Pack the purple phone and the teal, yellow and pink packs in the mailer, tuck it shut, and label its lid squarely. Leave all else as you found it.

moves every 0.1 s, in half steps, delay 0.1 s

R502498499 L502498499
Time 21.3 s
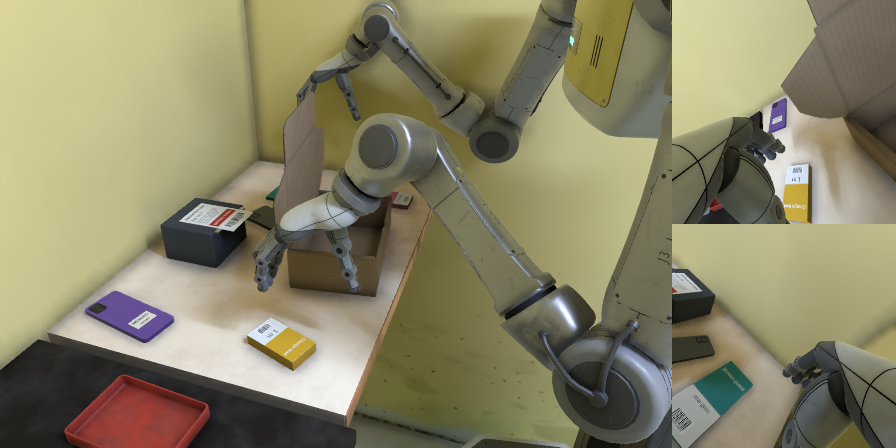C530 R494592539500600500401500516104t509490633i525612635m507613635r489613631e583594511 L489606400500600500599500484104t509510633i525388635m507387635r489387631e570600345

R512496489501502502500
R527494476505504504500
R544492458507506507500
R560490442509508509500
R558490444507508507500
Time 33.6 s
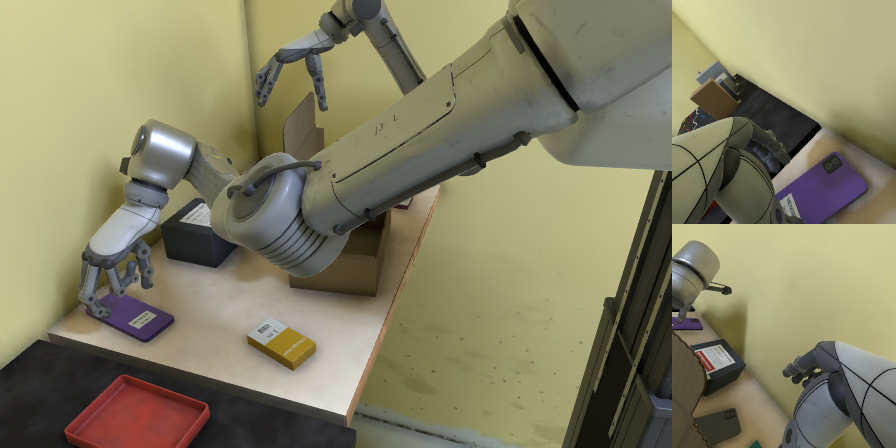C530 R476575505487599495401487498104t509490633i525612635m507613635r489613631e563593493 L414622413500600500553500585069t512491634i526406635m507406635r489457571e487562368

L497506502498496501500
L498504501
L498504501498498501500
L500504500
L500504500
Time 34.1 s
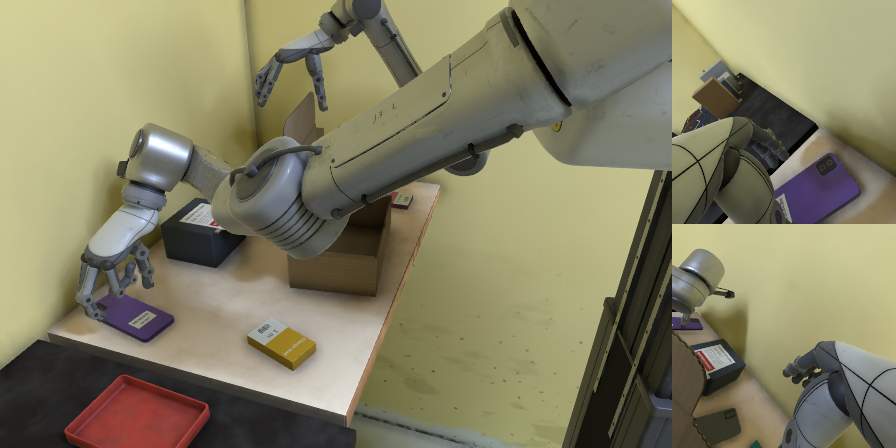C530 R476575505487599495401487498104t509490633i525612635m507613635r489613631e563593493 L413624414499600498551502586076t511495634i526403635m507403635r489457572e487561372

L500506497501498502500
L502508499
L503514498500500500500
L503518498e499490513
L503520498e498490511
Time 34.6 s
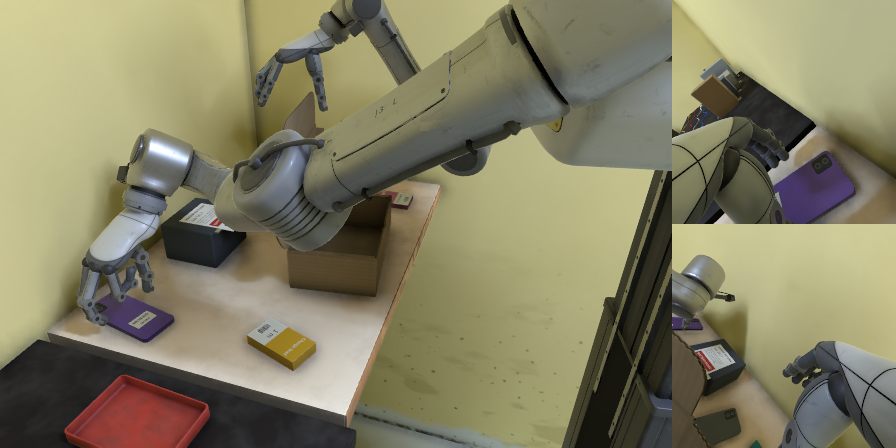C530 R476575505487599495401487498104t509490633i525612635m507613635r489613631e563593493 L412627414499600498550502586076t511495634i526403635m507403635r489457571e488560375

L501518494e499490513
L503514498e501492514
L503508498e501492512
L503504498
hold
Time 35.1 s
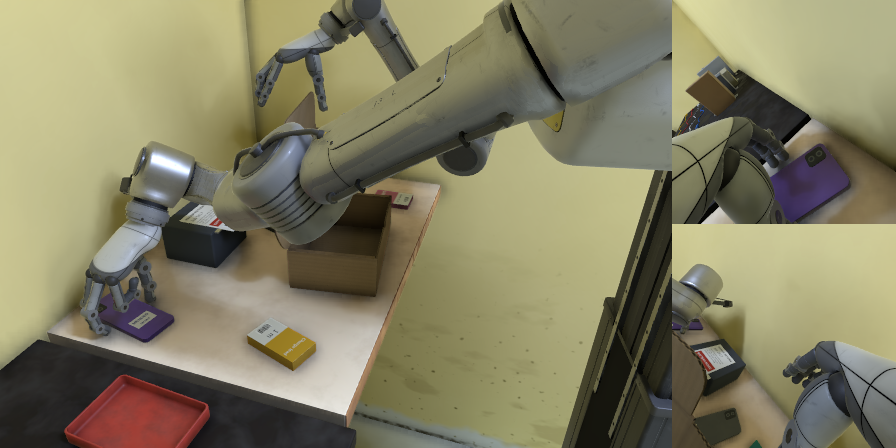C530 R476575505487599495401487498104t509490633i525612635m507613635r489613631e563593493 L412631414499600498550502586075t511495634i526403635m507403635r489457572e487558376

hold
Li500501500m500501500
L505500496t501496500i500505500m500505500
L505500496
Li500505500m500505500
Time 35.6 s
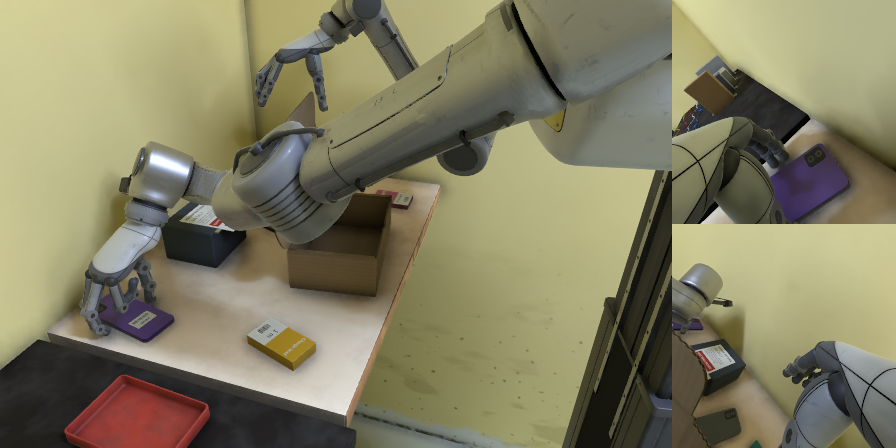C530 R476575505487599495401487498104t509490633i525612635m507613635r489613631e563593493 L412631414499600499550501586074t511495634i526405635m507405635r489457572e487559376

Lt501495500i500505500m500505500
Li500505500m500505500
Lt501495500i500505500m500505500
Lt501495500i500505500m500505500
Lt501495500i500505500m500505500
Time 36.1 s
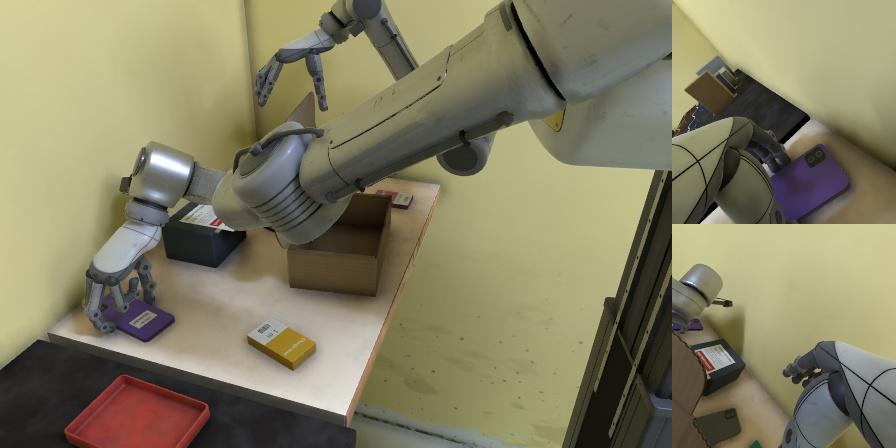C530 R476575505487599495401487498104t509490633i525612635m507613635r489613631e563593493 L412631414499600499550501586062t512492634i526413635m507413635r489457572e487559376

Lt500499500i499500500m501500500
Lt500494500i499501500m500501500r500500499
Lt501489500i500503499m500503499r500500497
Lt501486500i500506500m500505499
Lt501487500m500505499r500500497
Lt501486499i499506499m500506499r500500497
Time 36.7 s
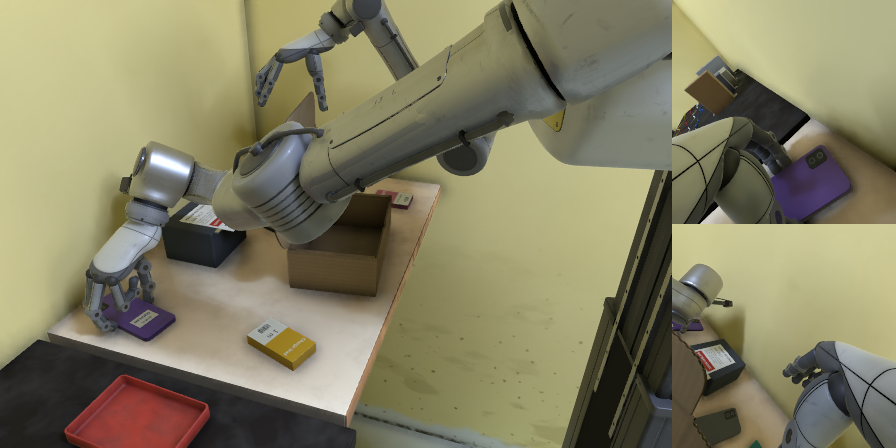C530 R476575505487599495401487498104t509490633i525612635m507613635r489613631e563593493 L412631415499600499550501586059t512491634i526415636m507415635r489457569e487559376

Lt501486499r500500497
Lt501486499r500500497e497492507
Lt501486499r500499497
Lt501486499i500506500r500499497
L504498495t501486499r500499497e495492504
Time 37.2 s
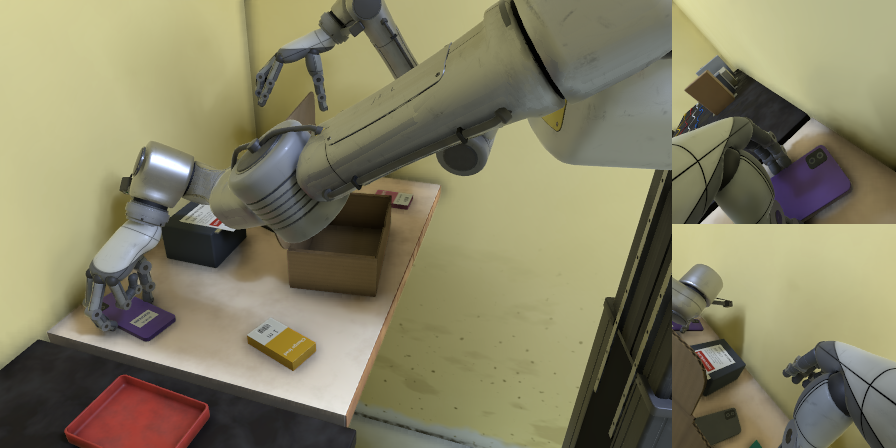C530 R476575505487599495401487498104t509490633i525612635m507613635r489613631e563593493 L412631415499600499550501586059t512490634i525416635m507415635r489456564e486558376

Lt501486500e492490503
Lt500487499m499506499r500499498
Lt500487499r500498499
L502496496t501486499
Lt500487499
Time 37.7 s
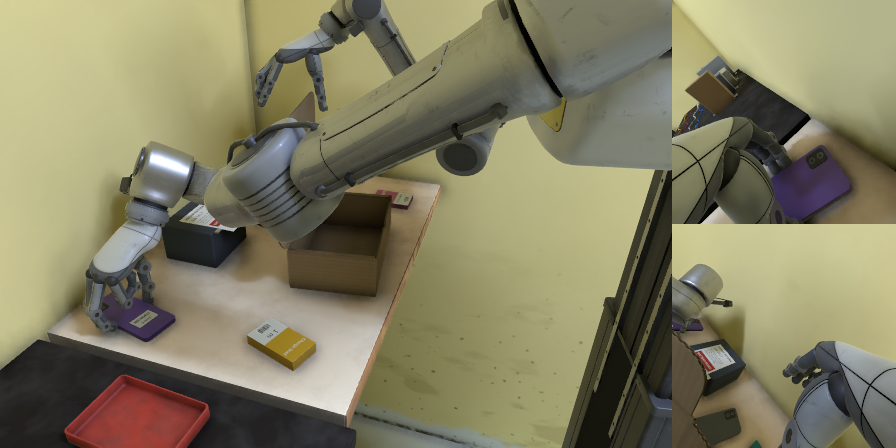C530 R476575505487599495401487498104t509490633i525612635m507613635r489613631e563593493 L412631414499600498550502586058t512490634i526416636m507415635r489454560e485557375

L502492496t500487499
L505490496t500487499
L505486496t500487499
L503482498t500487499
Lt500486499i499508499m500507498
Lt500492499i500506499m500506499
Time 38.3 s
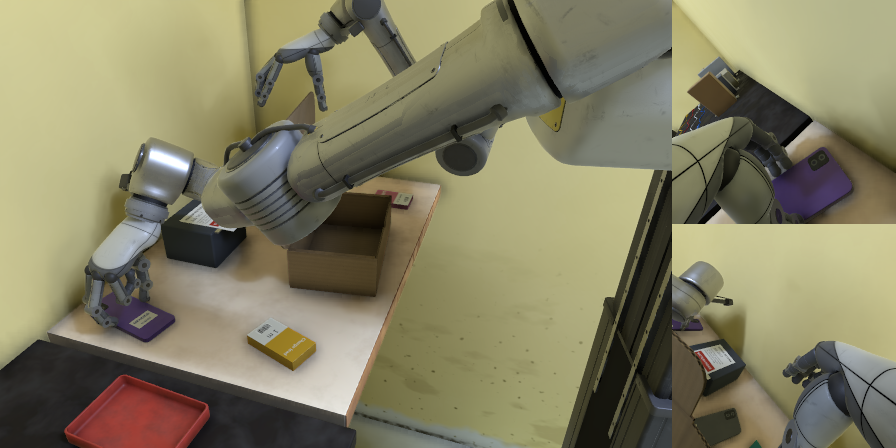C530 R476575505487599495401487498104t509490633i525612635m507613635r489613631e563593493 L412629414499600498550502586045t513481633i525420635m506420634r489453561e484557373

L502498496t500493500i500506500m500506500
Lt500502501i500500501m501499502r500503511
Lt500501502i500502501m501500502
Lt500499501i500504500m500503501
Lt501496500i500506500m500505500
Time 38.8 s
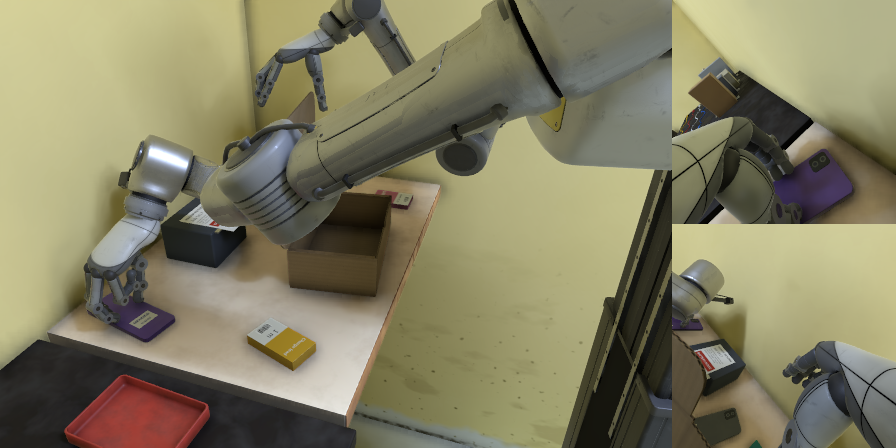C530 R476575505487599495401487498104t509490633i525612635m507613635r489613631e563593493 L412629414499600498550502586034t514476634i525426636m507424636r489456570e484557373

Lt501494500i500505500m500506500
Lt501495500i500505500m500505500
Lt501496500i500505500m500506500
Lt501496500i500505500m500506500
Lt501496500i500505500m500506500
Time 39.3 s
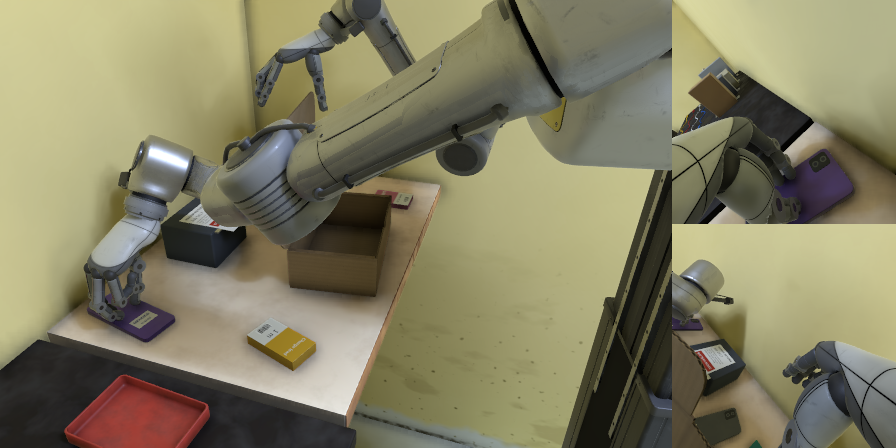C530 R476575505487599495401487498104t509490633i525612635m507613635r489613631e563593493 L412629414499600498550502586018t515468634i525435636m507434636r489456571e484557373

Lt501496500i500506500m500506500
Lt501496500i500506500m500506500
Lt501496500i500506500m500506500
Lt501496500m500505499
Li500501499m500500499
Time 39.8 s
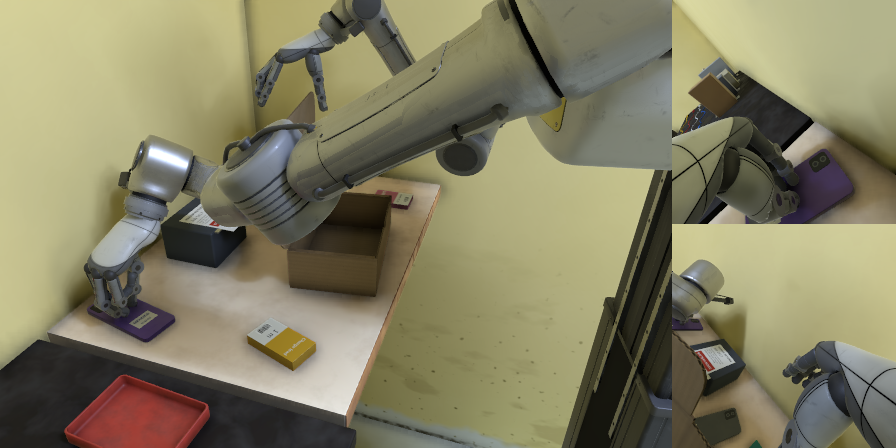C530 R476575505487599495401487498104t509490633i525612635m507613635r489613631e563593493 L412629414499600498550502586004t516463634i526443636m507442636r489456571e484557373

Lt500502500i501489501m500492500
L503496498t499506500i500487500m500488500
L505496496t499509500i500487500m500488500
L505494496t498510500i500490499m500489500
Lt498511500i500490500m500489501
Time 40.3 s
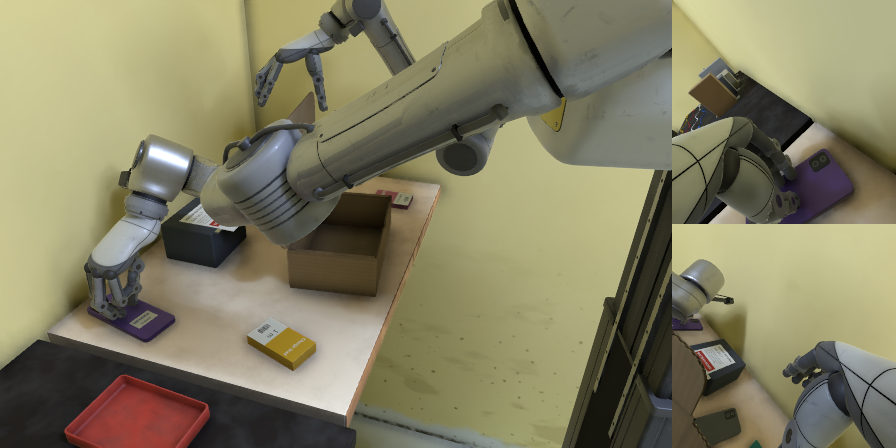C530 R476575505487599495401487498104t509490633i525612635m507613635r489613631e563593493 L413628414499600498550502586020t516468634i526431636m507431635r489456571e484557372

Lt498511500i500489500m500489500
L505496496502502499500t498511500i500489500m500489500
Lt498511500i500489500m500489500
Lt498511500i500490500m500489500
Lt498510500i500490500m500490500
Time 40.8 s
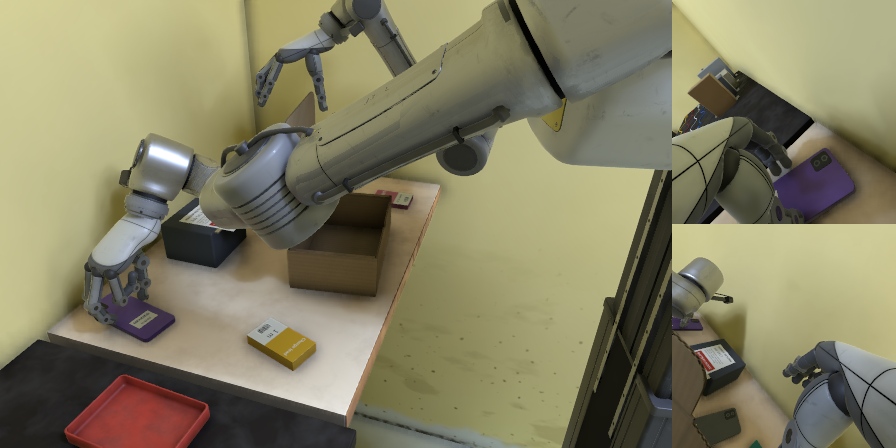C530 R476575505487599495401487498104t509490633i525612635m507613635r489613631e563593493 L413628414500600499551501586052t513483634i526415636m507415635r489456571e484557371

L503496498t499508500i500492500m500492500
hold
hold
hold
hold
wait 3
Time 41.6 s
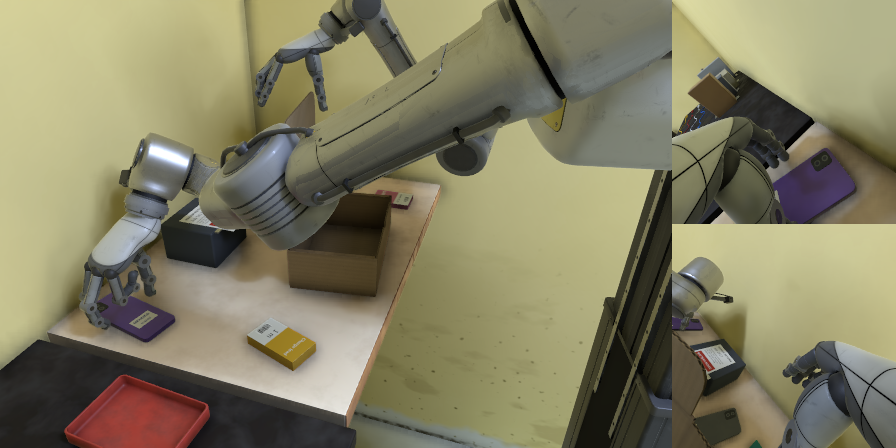C530 R476575505487599495401487498104t509490633i525612635m507613635r489613631e563593493 L413628414500600499551501586074t511495634i526404636m507404635r489456571e484557371

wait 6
L503500498
L503502498
L502506496
L502510496
L502512496
L503508498
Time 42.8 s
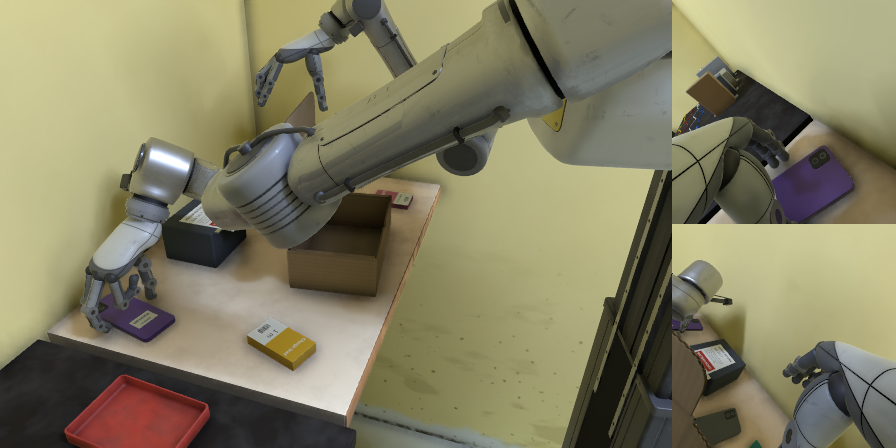C530 R476575505487599495401487498104t509490633i525612635m507613635r489613631e563593493 L413630414500600499551501586074t511495634i526404636m507404635r489456571e484557372

L502504496
hold
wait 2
Li500501500m500502500
Lt500498500i500504500m500505500
hold
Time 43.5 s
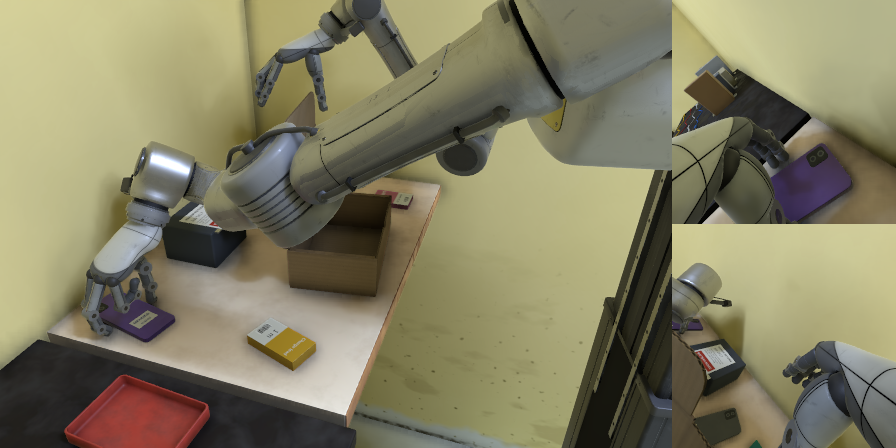C530 R476575505487599495401487498104t509490633i525612635m507613635r489613631e563593493 L413631414500600499551501586072t511494634i526405636m507406635r489456571e485558373

Lt500497500i500504500m500505500
Li500504500m500505500
Lt500498500i500505500m500505500
Lt501497500i500505500m500505500
Li500505500m500505500
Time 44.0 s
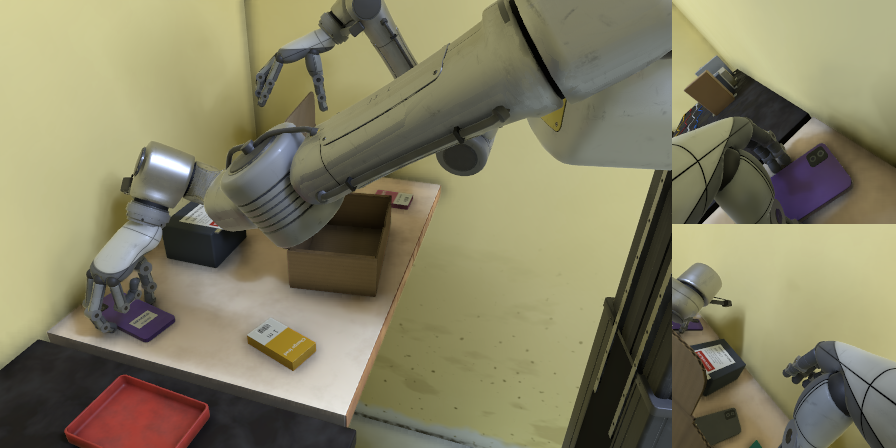C530 R476575505487599495401487498104t509490633i525612635m507613635r489613631e563593493 L413631414500600499551501586063t512492634i526412636m507413635r489456571e485558373

Lt501497500i500505500m500500499
Lt500499500i500501500m500501500
Lt500493499i499502499m500504499r500500499
Lt501487499i499505499m500507499r500500497
Lt501485499i499507499m500507498
Lt501484499i500509499m499509498r500500497
Lt501484499r500500497
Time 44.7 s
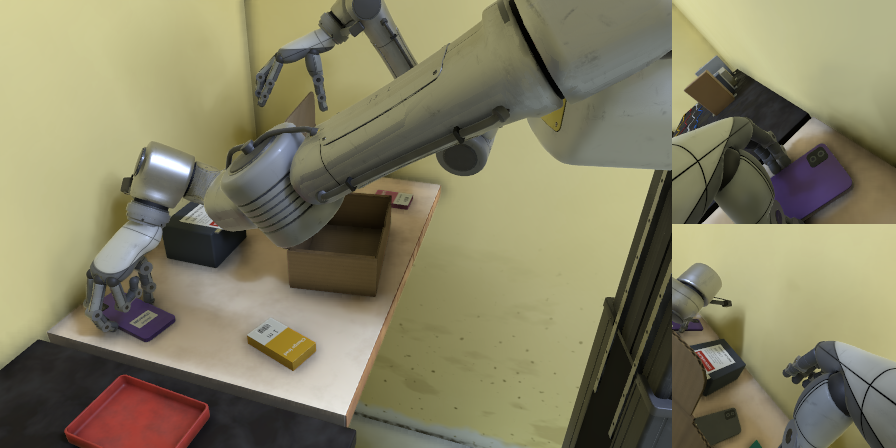C530 R476575505487599495401487498104t509490633i525612635m507613635r489613631e563593493 L413631414500600499551501586058t512490634i526415635m507415635r489456568e485558373

Lt501484499r500500497
Lt501484499r500500497
Lt501484499m500508499r500499497
Lt501484499r500499497
Lt500484499r500499497
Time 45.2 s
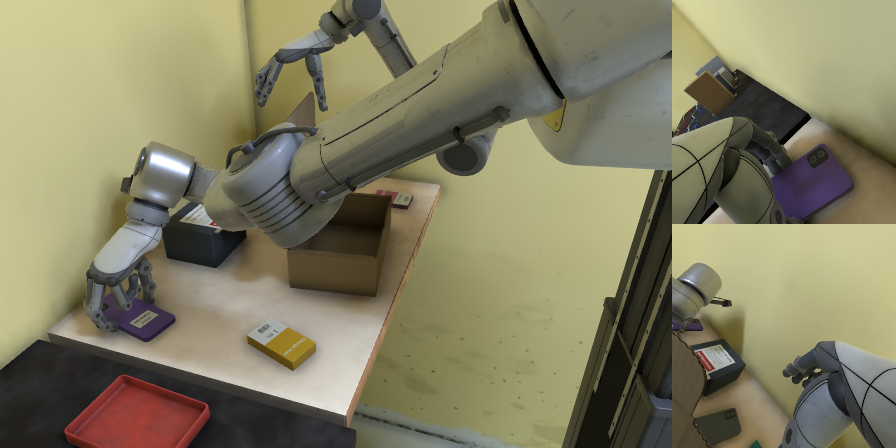C530 R476575505487599495401487498104t509490633i525612635m507613635r489613631e563593493 L413631414500600499551501586058t512490634i526416635m507415635r489455563e485558373

Lt500484498
Lt500484498r500499498
Lt500484499
Lt500484499r500499499
Lt500484499
Lt500484499m500508498r500499500
Lt500484499
L503496498t500484499
L503494498t500484499
L503492498t500484499
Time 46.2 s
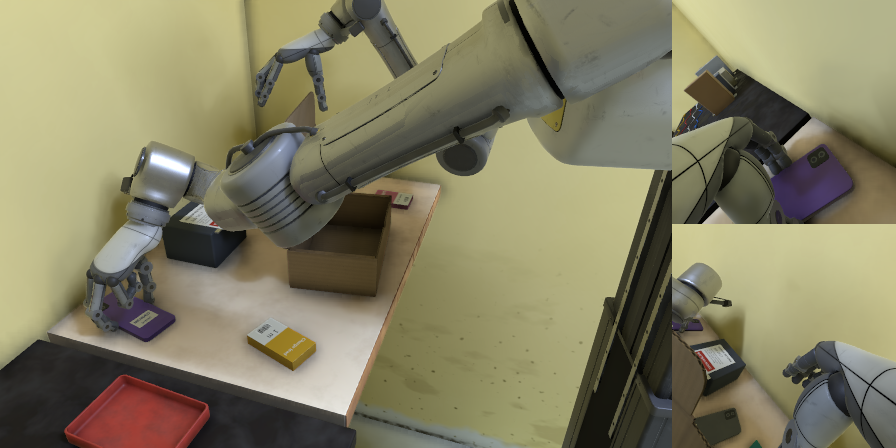C530 R476575505487599495401487498104t509490633i525612635m507613635r489613631e563593493 L413631414500600499551501586058t512490634i526416635m507416635r489453560e485558373

L502490496t500484499
L502488496t500484499
L504486495t500486499i499506499
L505490496t500489499i499507500m499508499
Lt500488499i499508500m499508499r500501501
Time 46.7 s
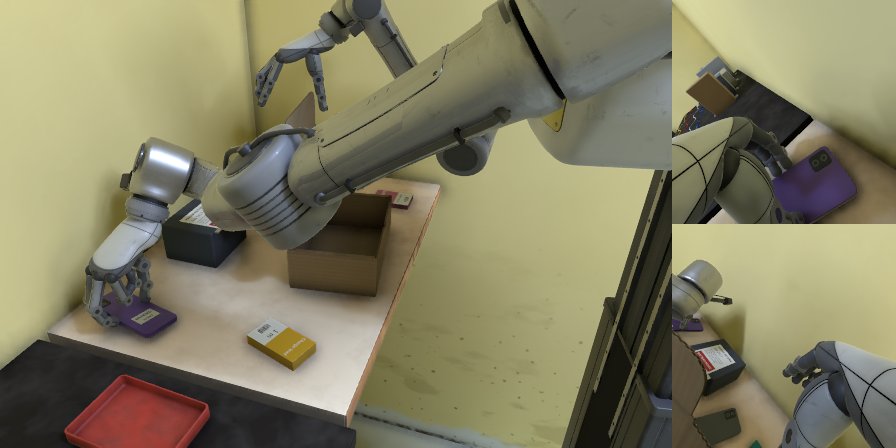C530 R476575505487599495401487498104t509490633i525612635m507613635r489613631e563593493 L413629414500600499551501586038t514477633i525422635m507423634r489453560e484558371

Lt500492499i500507500m500507500
Lt500491498i500507499m500507499
Lt499503501i501500500m500499501r500503510
Lt499502502i501501501m500500502
Lt500501502i500501501m500502502r500501508
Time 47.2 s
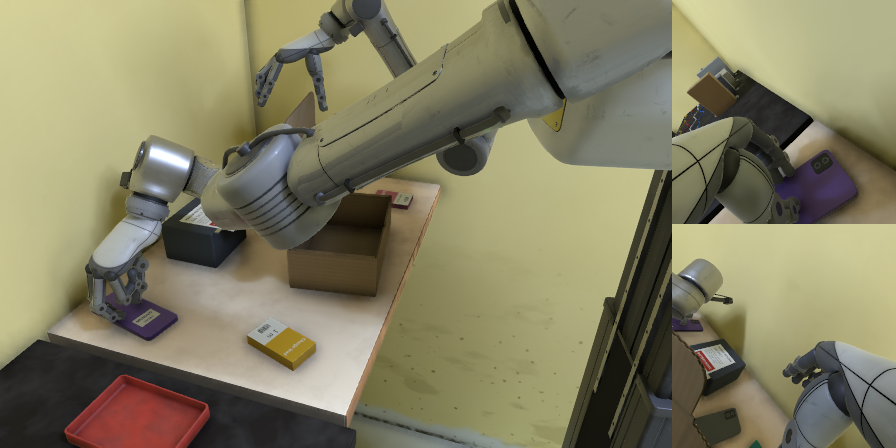C530 R476575505487599495401487498104t509490633i525612635m507613635r489613631e563593493 L413629414500600499551501586026t515471633i526429634m506429634r489457567e484557372

Lt501496501i500503501
Lt501494500i500505500m500505500
Lt501494500i500505500m500506500
Lt501495500i500506500m500506500
Lt501495500i500505500m500506500
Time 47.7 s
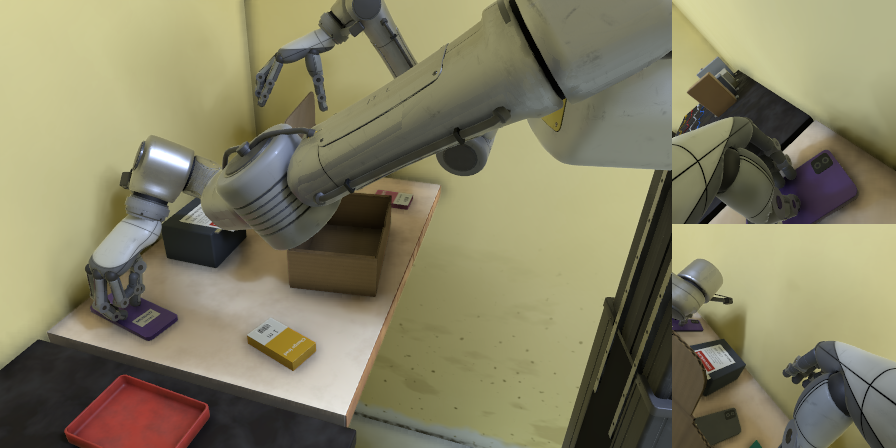C530 R476575505487599495401487498104t509490633i525612635m507613635r489613631e563593493 L413629414500600499551501586014t516466634i526435636m506436636r489456572e484557372

Lt501495500i500506500m500506500
Lt501495500i500506500m500506500
Lt500498500m500502500
L503496498t499504500i500494500m500492500
L503496500t499508500i500489500m500488500
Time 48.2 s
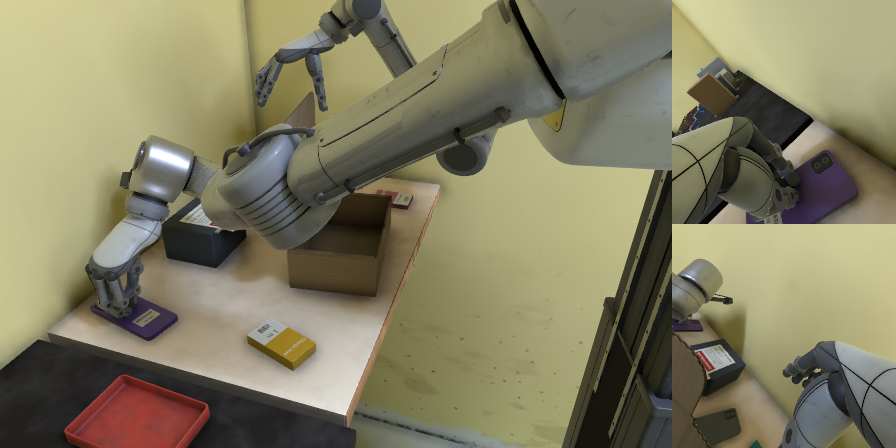C530 R476575505487599495401487498104t509490633i525612635m507613635r489613631e563593493 L413629414500600499551501586001t517460634i526443636m506443636r489456572e484557372

L503496500t498510500i500486500m500487500
L504496502t498511500i500488500m500489500
L506494501t498511500i500489500m500489500
L506494501t498511500i500489500m500489500
L503496500t498511500i500489500m500489500
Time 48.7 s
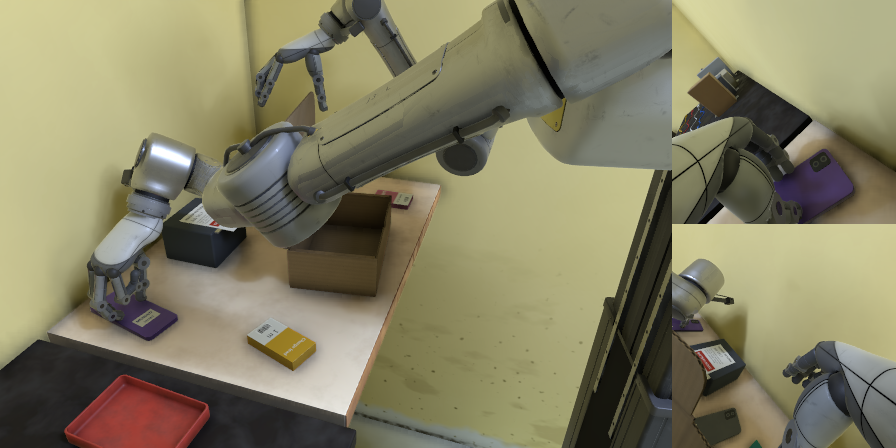C530 R476575505487599495401487498104t509490633i525612635m507613635r489613631e563593493 L413628415500600499551501586040t514477635i526421636m507421636r489456572e484557372

Lt498511500i500489500m500489500
Lt498510499i500490499m500490499
L503496498t498510499i500490499m500490499
Li500493500
hold
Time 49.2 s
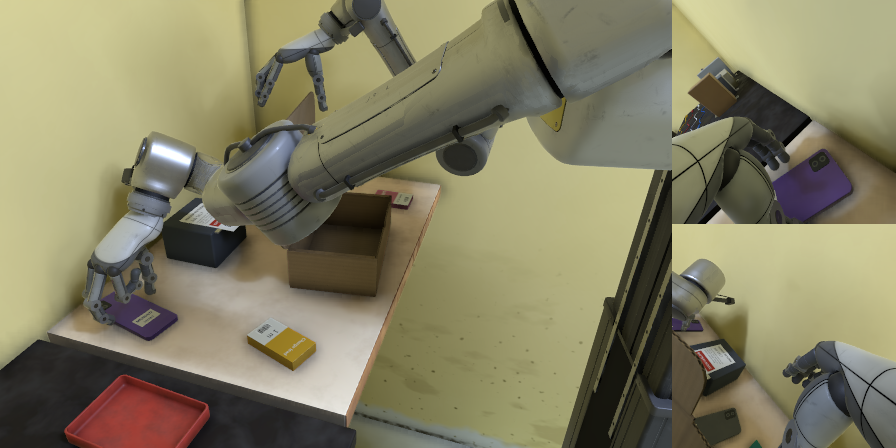C530 R476575505487599495401487498104t509490633i525612635m507613635r489613631e563593493 L413628416500600499551501586072t511493634i526405635m507405635r489456572e484557373

hold
hold
L503498498
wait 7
L502500496
L502502496
L503506498
L503510498
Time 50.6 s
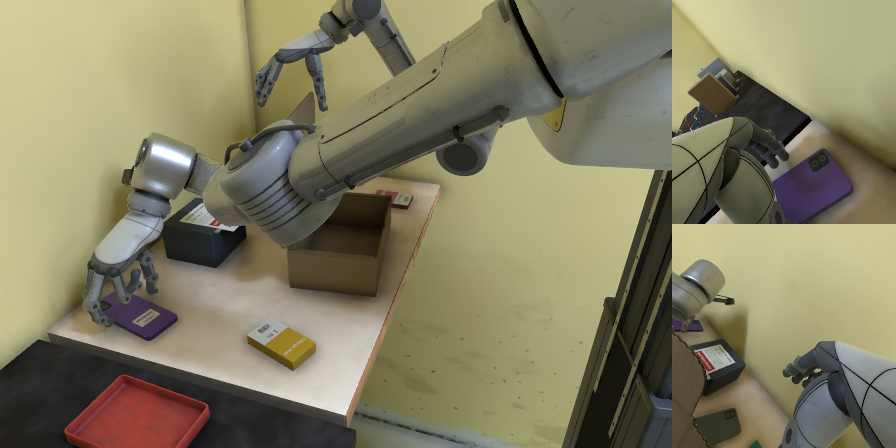C530 R476575505487599495401487498104t509490633i525612635m507613635r489613631e563593493 L413628416500600499551501586074t511494634i526403636m507404635r489456572e485557373

L503512498
L503508498
L502504496
hold
hold
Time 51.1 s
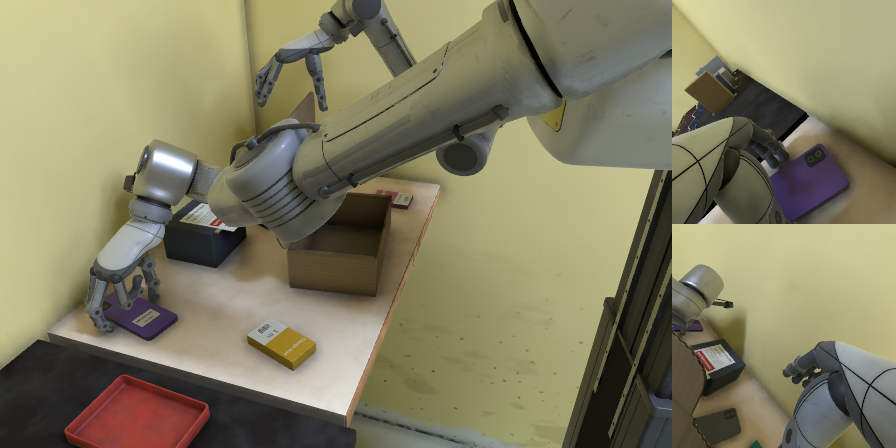C530 R476575505487599495401487498104t509490633i525612635m507613635r489613631e563593493 L413631416500600499551501586074t511494634i526403636m507404635r489456572e486557375

Lt501496500i500502500m500502501
Lt501493501i500504500m500505501
Lt501494500i500504500m500505500
Lt501495500i500505500m500505500
Li500505500m500505500
Lt500501500i500505500m500505500
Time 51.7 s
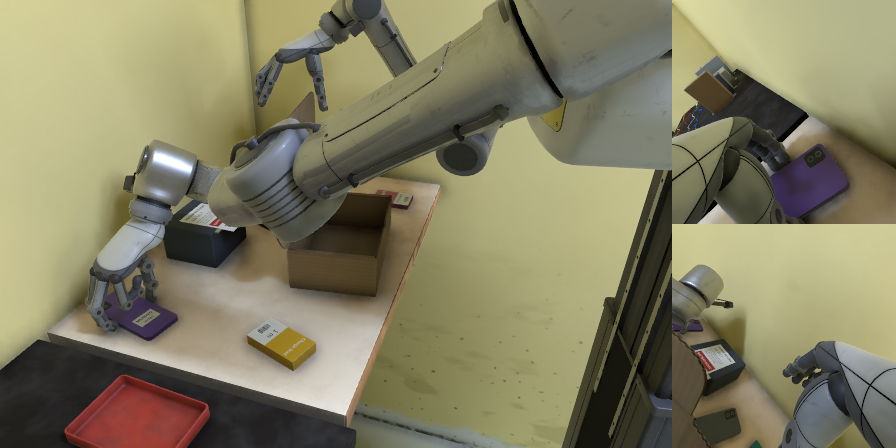C530 R476575505487599495401487498104t509490633i525612635m507613635r489613631e563593493 L413631416500600499551501586063t512489634i526409636m507410635r489456572e486557375

Li500505500m501500500
Li500505500m500499500
Lt500492500i499502500m500504499r500500499
Lt501480498i499507499m500510498r500500497
Lt502470495i499512498m500514497
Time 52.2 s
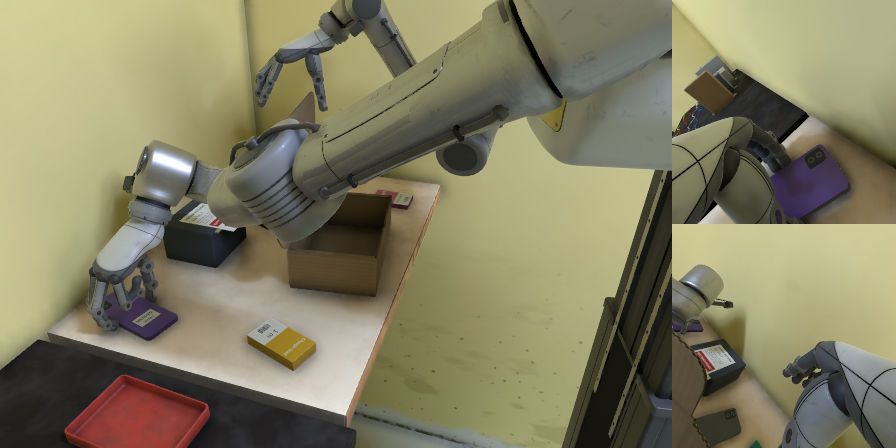C530 R476575505487599495401487498104t509490633i525612635m507613635r489613631e563593493 L413631416500600499551501586061t512490634i526413636m507412635r489456571e486557375

Lt502470495i499514498r500500497
Lt502469495i499516498m499516497r500500497
Lt502470495r500500497
Lt502470494r500500497
Lt502469494r500499497
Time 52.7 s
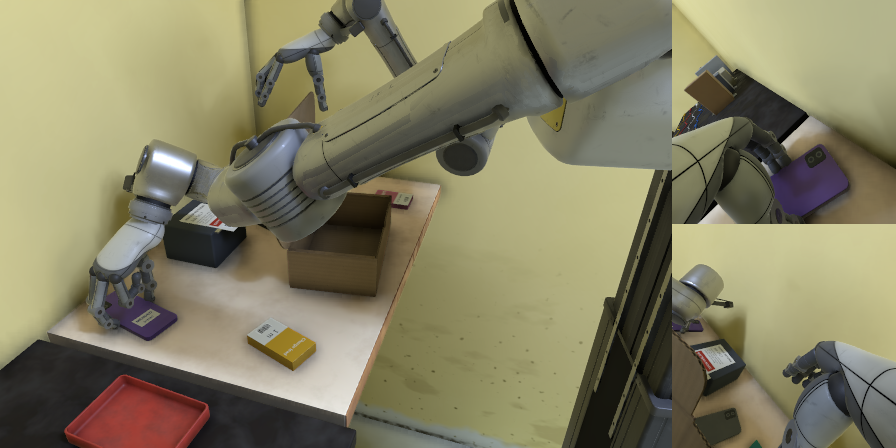C530 R476575505487599495401487498104t509490633i525612635m507613635r489613631e563593493 L413631416500600499551501586057t512487634i526414635m507413635r489456566e486557375

Lt502469494i498515498r500499497
Lt502469494r500499497
Lt502470494
Lt502470494r500499498
Lt502470494
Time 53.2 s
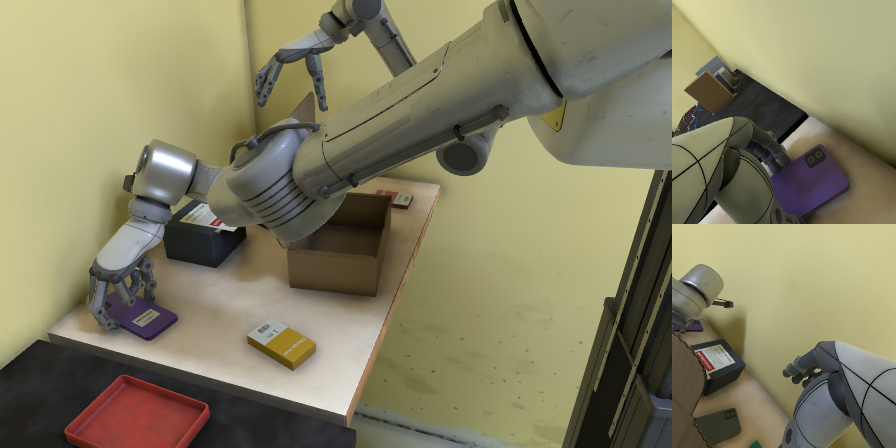C530 R476575505487599495401487498104t509490633i525612635m507613635r489613631e563593493 L413631416500600499551501586057t513486634i525414635m507413635r489455561e486557375

Lt502470494r500498499
Lt502470494
Lt502470494
Lt502470494
Lt501470494
Lt501470494i499515498
Lt501470494
Lt501470494
Lt501473495i499514498m500514497
L503500493500508500500t500477496i499511498m500512497
L502500489500516500500t500481497i499510499m500510498
L501500484500522503500t500483498i499508499m500509498
L500500483501524502500t500484498i500507499m500508498
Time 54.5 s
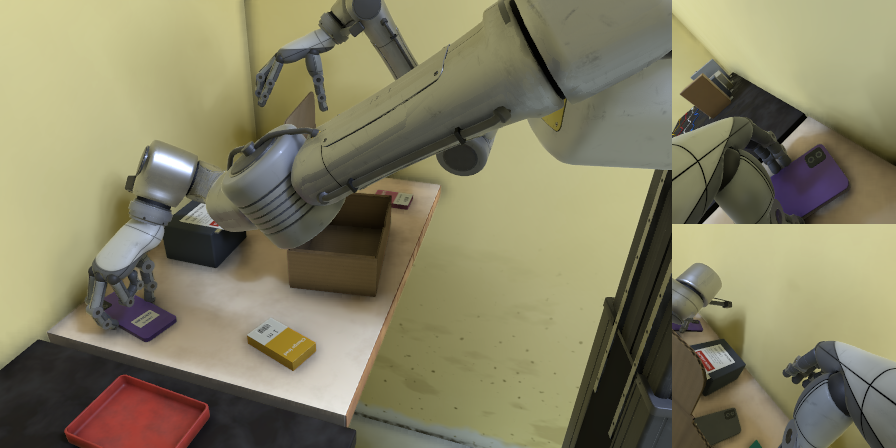C530 R476575505487599495401487498104t509490633i525612635m507613635r489613631e563593493 L413631415500600499556501583057t512487634i526414635m507414635r489453560e485558372

L499500481500528500500t499485499m500507499
L499500481500530500500t499486499i500506500
L499500481500532500500t499486499m499506499
L498500480500534500500t499486499i499505500e486498443
L498500480500536500500t499487499
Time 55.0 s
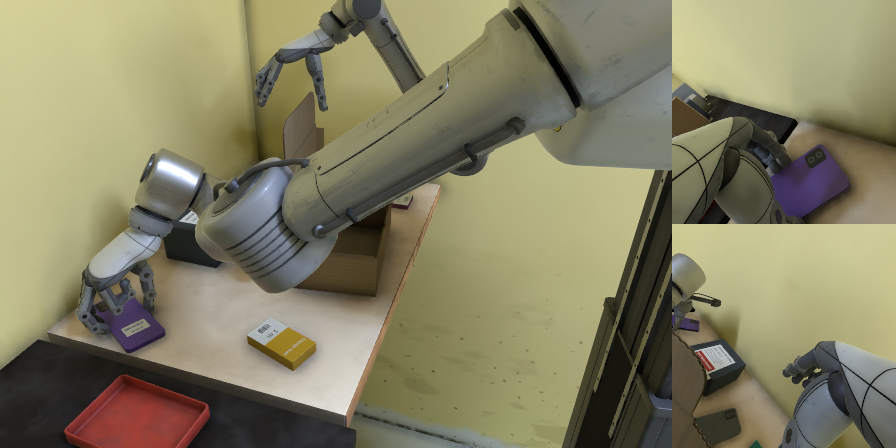C530 R476575505487599495401487498104t509490633i525612635m507613635r489613631e563593493 L412631411499600499575501566058t512488634i526414636m507414635r489453560e483562357

L498500477500536500500t499487499
L498500477500536500500t499487499
L498500480500536500500t499487499
L498500480502536499500t499488499
L498500480503536500500t499488499
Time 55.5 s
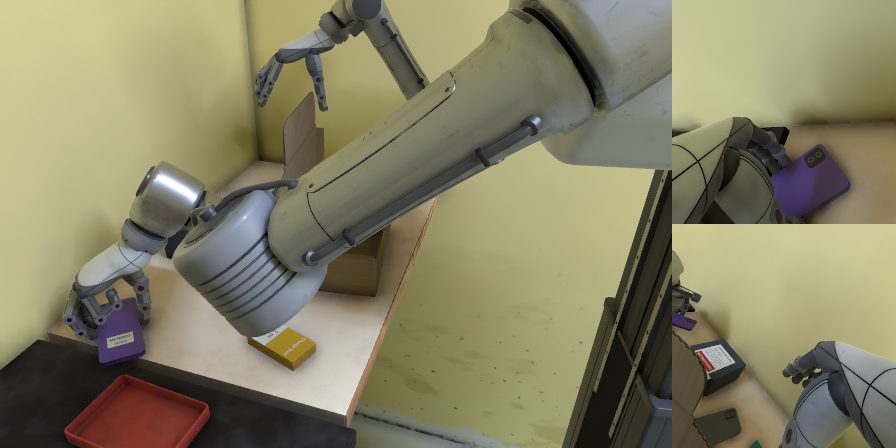C530 R476575505487599495401487498104t509490633i525612635m507613635r489613631e563593493 L411631406499600499592502539058t512488634i526414636m506413635r489453560e480561341

L496500478501536502500t499488499m500505499e490484448
L498500480500534500500t499488499
L498500480500532500500t499488499
L498500480502530499500t499488499
L499500481502528499500t499488499
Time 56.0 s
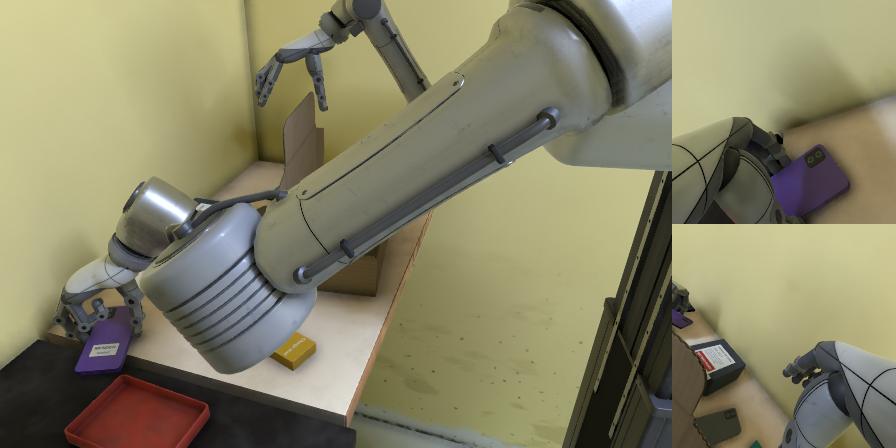C530 R476575505487599495401487498104t509490633i525612635m507613635r489613631e563593493 L410631402498600499600502508058t512488634i526414636m506413635r489453560e479557328

L498500484500526500500t499488499
L499500486500522500500t499488499
L498500487501518502500t499488499
Lt499488499
L501500494502504499500t498488499
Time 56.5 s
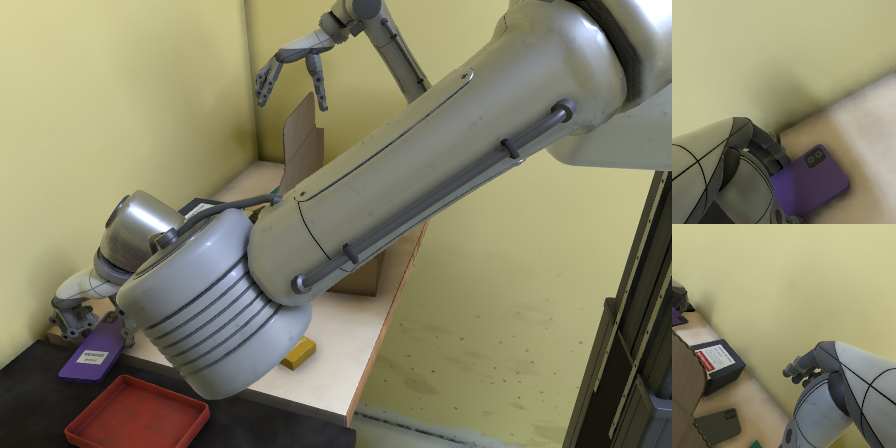C530 R476575505487599495401487498104t509490633i525612635m507613635r489613631e563593493 L410631398498600500599502485058t512488634i526414636m507413635r489453560e479554320

Lt498488499
Lt498488499m500506499
Lt498488499
L502500503t498488499
L502500506t499492499i500504499m500504499
Lt500498500i500501500m500501500
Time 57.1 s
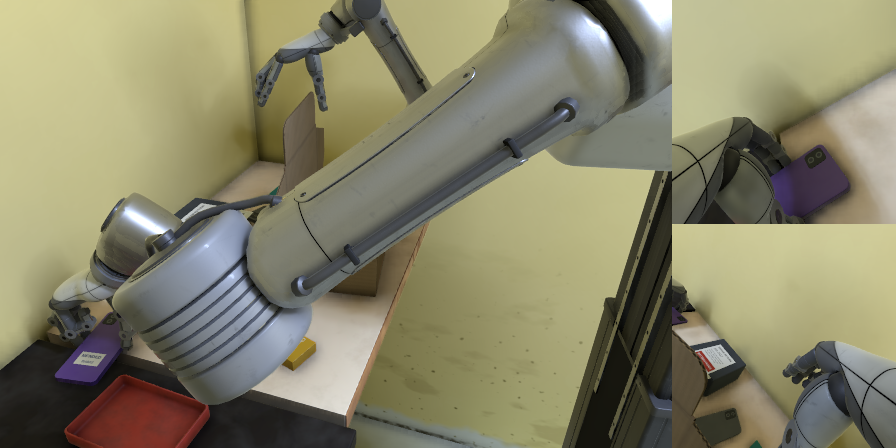C530 R476575505487599495401487498104t509490633i525612635m507613635r489613631e563593493 L410631398499600500599501484058t512488634i526414636m507413635r489453560e479554320

Lt500501500i500499500m500499500
L503498500
Li500499500m500499500
Lt500501500i500499500m500499500
Lt500503500i500496500m500496500
Lt499503500i500497500m500497500
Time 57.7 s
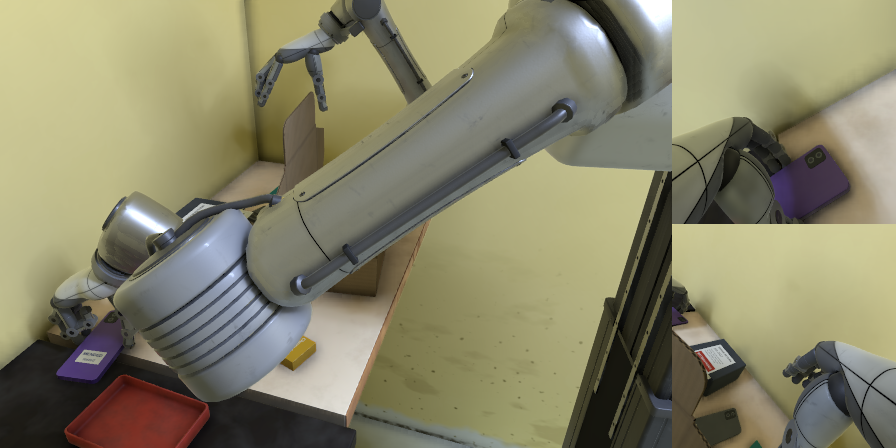C530 R476575505487599495401487498104t509490633i525612635m507613635r489613631e563593493 L410631399499600501599501484063t512490634i526412635m507411635r489453560e479554320

Lt500501500i500497500m500497500r500501503
Lt500499500m500499500r500501505
Lr500501506
Lr500501506
L502496499498500501500t500499500r500502505
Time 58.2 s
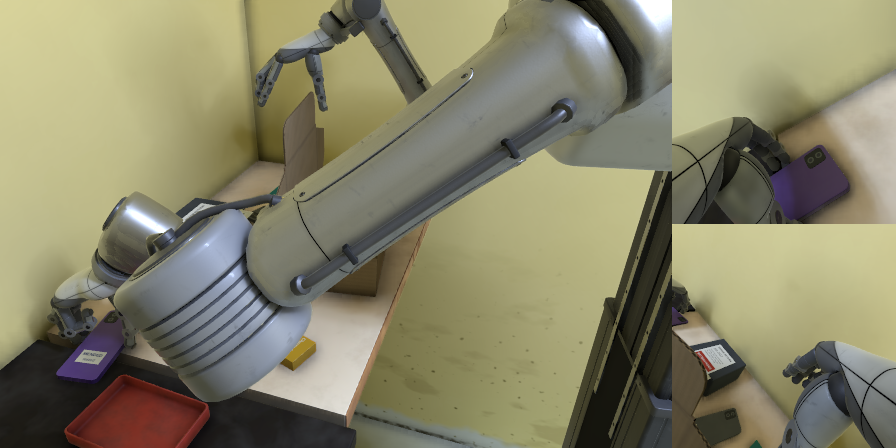C530 R476575505487599495401487498104t509490633i525612635m507613635r489613631e563593493 L410631399499600501599501484067t512492634i526408635m507408635r489454566e479554320

L502496496497500502500r500502504
L503496493492500503500
L502498489486502505500e492490513
L501498487482502506500e490488517
L499496486480502507500
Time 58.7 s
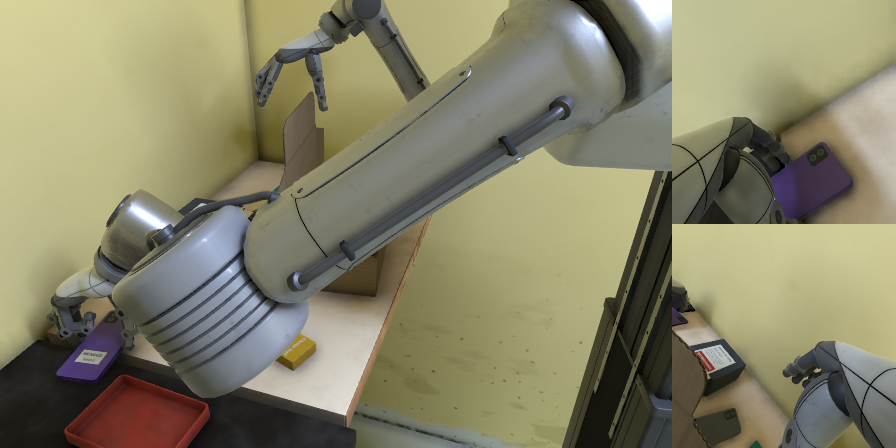C530 R476575505487599495401487498104t509490633i525612635m507613635r489613631e563593493 L410631398497600495599503484067t512491634i526408635m507408635r489457571e478553321

L501498487482502506500
L501500492488502504500
L503502493492500503500
L502504496
L502506499
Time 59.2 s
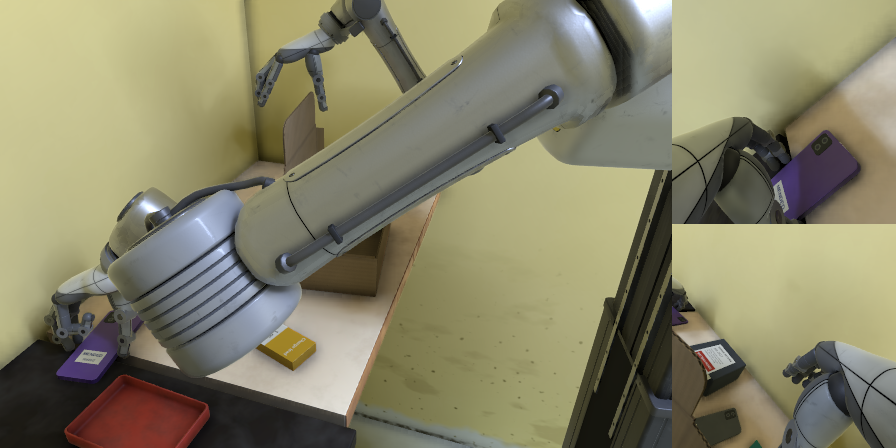C530 R476575505487599495401487498104t509490633i525612635m507613635r489613631e563593493 L409631395492598481598504482067t512491634i526408635m507408635r489457571e477552324

hold
hold
hold
Lt501496500i500504500m500504500
Lt501495500i500505500m500505500
Lt501495500i500505500m500505500
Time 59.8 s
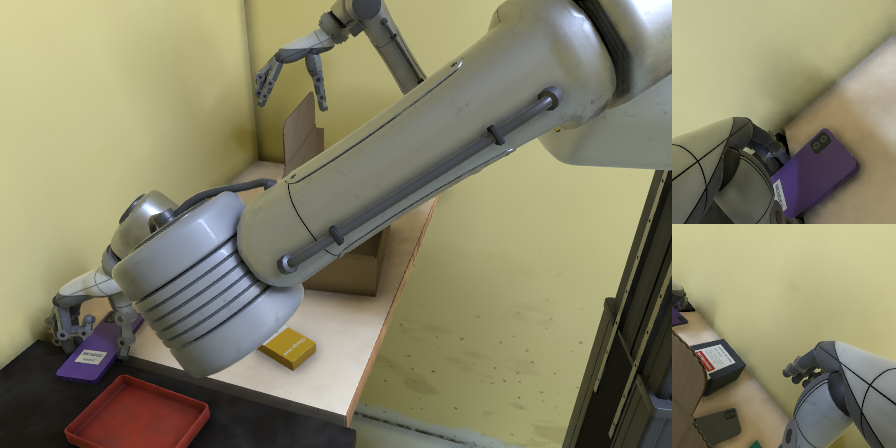C530 R476575505487599495401487498104t509490633i525612635m507613635r489613631e563593493 L409632395492598481598505482063t512489634i526410636m507409635r489457571e477553324

Lt500499500i500505500m500505500
Lt500496500i500502500m500501500
Lt501489499i499504499m500504499r500500498
Lt501481498i499507499m500507498r500500497
Lt501480498i499509499m500509498r500500497
Lt501480498i499511500m500510499r500500497
Lt501480498i499511499r500500497
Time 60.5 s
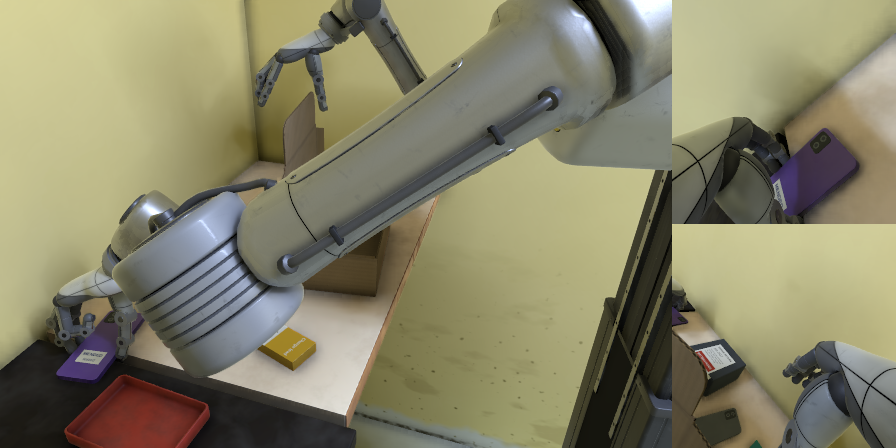C530 R476575505487599495401487498104t509490633i525612635m507613635r489613631e563593493 L409632395492598481598505482058t512487634i525412635m507412635r489456568e477553324

Lt501480498r500500497
Lt501480498r500499497
Lt501480497r500499497
Lt501479497r500499497
Lt501479497
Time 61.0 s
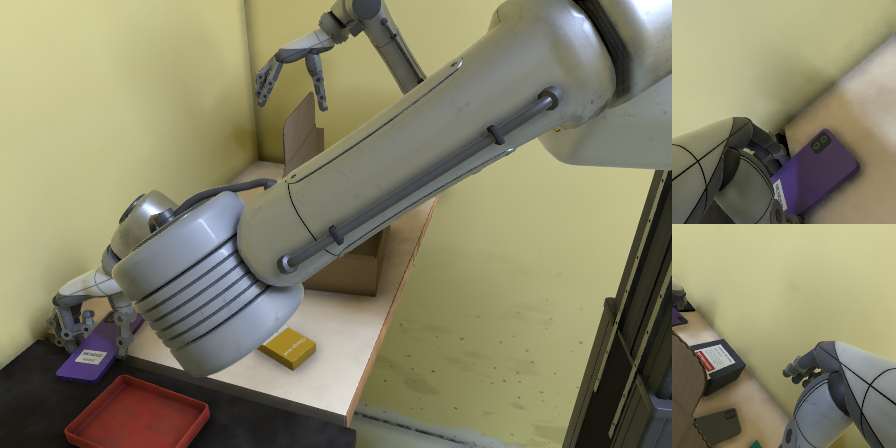C530 R476575505487599495401487498104t509490633i525612635m507613635r489613631e563593493 L409632395492598481598505482058t512487634i525413635m507413635r489456563e477553324

Lt501480497r500499498
L503498498t501480497r500498499
L503496498t501480497
L502494499t501480497
L502490499t501480497
L502488499t501480497
